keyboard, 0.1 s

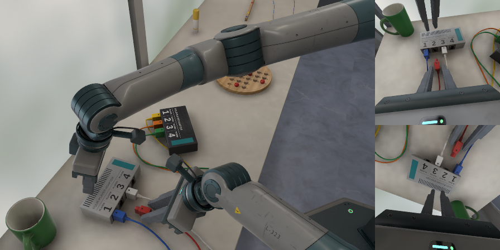R -228 657 435, -26 97 2, -8 0 -100, 19. L -85 699 385, -60 77 22, 34 0 94, 27. Camera 722, 0 72 69, 100 0 0

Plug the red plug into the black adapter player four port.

R> d2 r3 s1 L> r3
